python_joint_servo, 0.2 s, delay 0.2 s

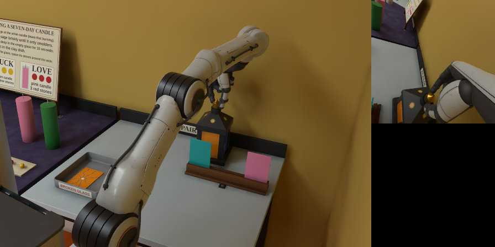R joints 2 44 45 7 91 -94, 789 100 1097, 0 0 -100, 48 88 0, 17, tips 21 39 177, 22 94 178, 9 62 105, -14 57 93, -31 56 84. Torso joints 488. Base. Camera -410 -451 1667, 77 44 -45, 51 -86 4
arm.servo_j([0.039, 0.761, 0.777, 0.120, 1.580, -1.648])
arm.gripper.move(0.017)
arm.move_thumb(0.021, 0.039, 0.177)
arm.move_index(0.022, 0.094, 0.178)
arm.move_middle(0.009, 0.062, 0.105)
arm.move_ring(-0.014, 0.057, 0.093)
arm.move_little(-0.031, 0.056, 0.084)
torso.move(0.488)
base.move(0.000, 0.000, 0.000)

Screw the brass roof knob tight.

arm.servo_j([0.048, 0.901, 0.538, 0.047, 1.822, -1.822])
arm.move_thumb(0.020, 0.039, 0.177)
arm.move_index(0.021, 0.094, 0.178)
arm.move_middle(0.009, 0.062, 0.104)
arm.move_ring(-0.014, 0.058, 0.093)
arm.move_little(-0.030, 0.056, 0.084)
